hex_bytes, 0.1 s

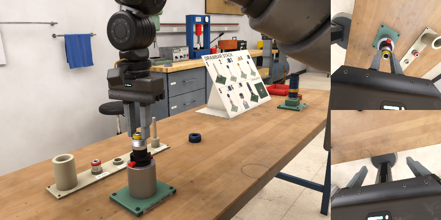R 312 82 770, 0 100 0, 67 0 74, 110. L -66 196 536, -1 100 1, -87 -1 50, 25. Base. Camera 1154, -1 27 96, 100 4 0

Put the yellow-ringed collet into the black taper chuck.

800800800800800800000800800800800800800A29800800800
